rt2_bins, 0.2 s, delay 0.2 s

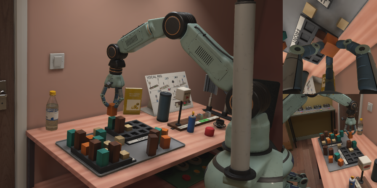R 591 -39 168, 1 0 -100, 99 -12 1, 33, tips 0 -22 145, 22 12 146, -23 12 146. Base. Camera -327 1061 646, 55 -79 -28, -80 -59 11

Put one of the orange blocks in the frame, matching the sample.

0 119 98 121 129 127 125 224 128 128 128 128 128 128 128 128 128 128 128 128
